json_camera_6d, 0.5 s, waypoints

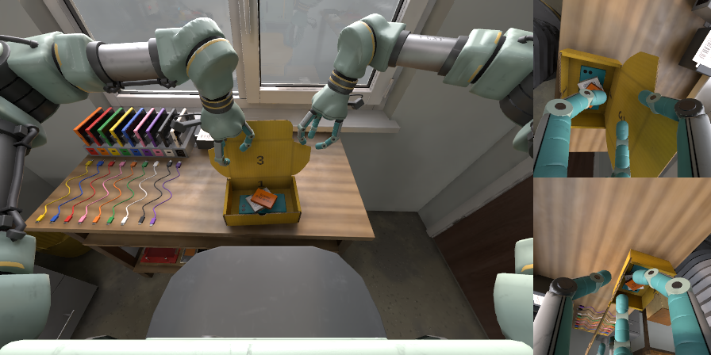R 128 -108 548, -24 64 73, -16 71 -68, 34, tips 0 -25 147, 22 12 146, -21 13 147. L -95 -71 503, -1 48 88, -74 -60 31, 49, tips 0 33 146, 28 -16 146, -28 -16 146. Base. Head 0 49. Camera 537, 0 -65 -76
{"right": {"position": [0.128, -0.108, 0.548], "rotation": [0.957, 0.280, 0.074, -0.156, 0.714, -0.682], "gripper": 0.034, "thumb": [0.000, -0.025, 0.147], "index": [0.022, 0.012, 0.146], "middle": [-0.021, 0.013, 0.147]}, "left": {"position": [-0.095, -0.071, 0.503], "rotation": [-0.677, 0.642, -0.360, -0.736, -0.600, 0.313], "gripper": 0.049, "thumb": [0.000, 0.033, 0.146], "index": [0.028, -0.016, 0.146], "middle": [-0.028, -0.016, 0.146]}, "base": [0.000, 0.000, 0.000], "head": [0.000, 0.854]}

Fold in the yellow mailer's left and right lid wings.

{"right": {"position": [0.127, -0.108, 0.548], "rotation": [0.957, 0.280, 0.073, -0.156, 0.714, -0.682], "gripper": 0.035, "thumb": [0.000, -0.026, 0.147], "index": [0.022, 0.013, 0.147], "middle": [-0.022, 0.013, 0.147]}, "left": {"position": [-0.163, -0.099, 0.538], "rotation": [-0.936, 0.353, 0.007, -0.259, -0.698, 0.668], "gripper": 0.033, "thumb": [0.000, 0.026, 0.146], "index": [0.021, -0.012, 0.146], "middle": [-0.021, -0.012, 0.146]}, "base": [0.000, 0.000, 0.000], "head": [0.001, 0.854]}
